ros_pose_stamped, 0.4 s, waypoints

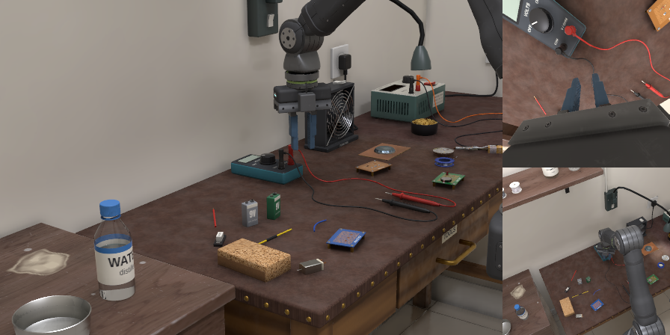R 566 -89 861, 0 -1 -100, -65 -76 1, 24. Camera -313 1207 1313, 59 -75 -31, -79 -61 -3
pose: {position: {x: 0.5656, y: -0.0894, z: 0.8612}, orientation: {x: 0.937, y: -0.349, z: 0.000, w: 0.003}}
gripper: {position: 0.0243}

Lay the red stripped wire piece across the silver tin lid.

pose: {position: {x: 0.6067, y: 0.0537, z: 0.8340}, orientation: {x: 0.921, y: -0.389, z: 0.001, w: 0.002}}
